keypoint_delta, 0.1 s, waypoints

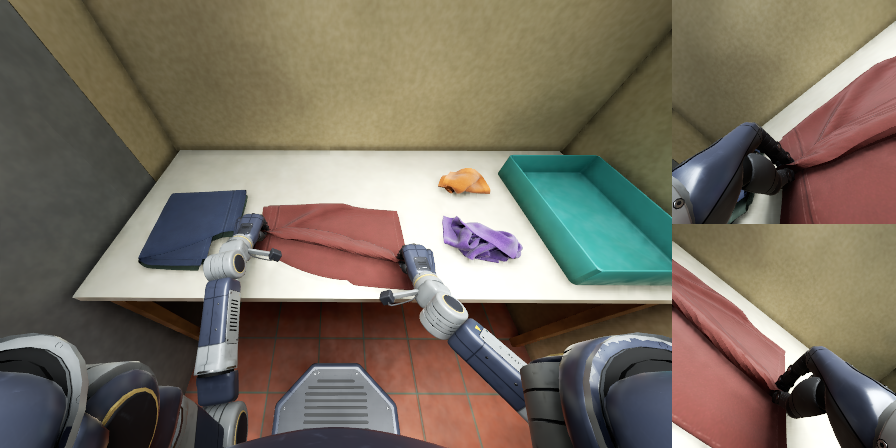R 195 592 332, 0 89 47, 0 -47 89, 0, tips 17 38 125, 21 53 126, 8 51 126, -13 47 121, -28 48 109. L -232 592 438, 0 89 46, -1 46 -89, 1, tips 14 -37 125, 22 -52 126, 5 -54 127, -12 -47 122, -28 -49 109. Base. Head 0 52. Camera 620, 0 79 62, 100 0 0

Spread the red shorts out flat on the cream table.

R500504495501499502501499502t503540477i497475488m496488493r500501500l500501500 L499503495501497508501501500t506459478i496525488m500514492r500500500l500499500 B500500500 E497501
